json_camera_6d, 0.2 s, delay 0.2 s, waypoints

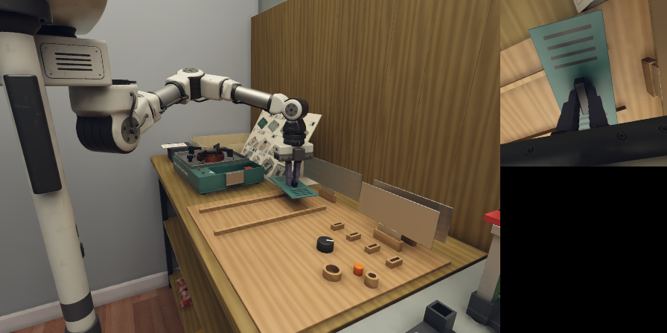R 133 46 854, 0 96 28, 96 -8 28, 13. Base. Camera 1217, 1 -96 -29
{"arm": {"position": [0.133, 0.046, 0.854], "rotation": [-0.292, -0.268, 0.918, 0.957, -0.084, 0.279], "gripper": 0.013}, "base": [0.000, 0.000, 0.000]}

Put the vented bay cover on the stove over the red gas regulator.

{"arm": {"position": [0.057, 0.002, 0.911], "rotation": [0.241, -0.270, 0.932, 0.970, 0.068, -0.231], "gripper": 0.000}, "base": [0.000, 0.000, 0.000]}
